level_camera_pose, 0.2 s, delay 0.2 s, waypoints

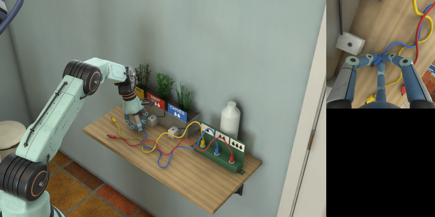R -107 1271 1498, 24 96 -15, -69 6 -73, 12, tips 0 -18 146, 10 8 145, -9 7 144. Base. Camera 1290, 0 62 79, 100 0 0
R473818624524596485431506427012t500500500i500500500m500500500 B500500500

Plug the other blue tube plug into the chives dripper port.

R473812624524596485431506427000t500507497i496493497m503495498
